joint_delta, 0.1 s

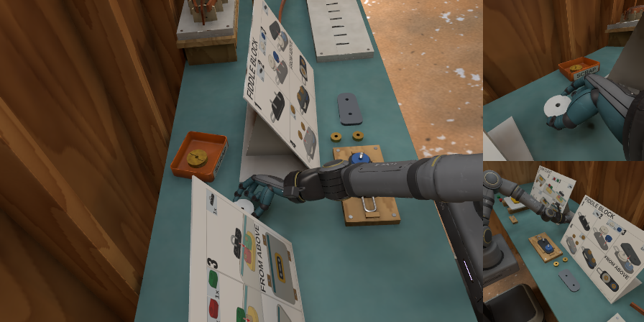R joints -52 49 -60 116 -14 -24 124, 615 -17 43, 71 38 -59, 47 -88 0, 31, tips 12 8 104, 13 66 105, 5 37 53. Torso joints 463. Base. Camera 534 435 724, 9 -65 -76, -99 0 -12

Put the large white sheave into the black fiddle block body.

R238532336612661680521485t500511499i501489498m500501499 B500500500
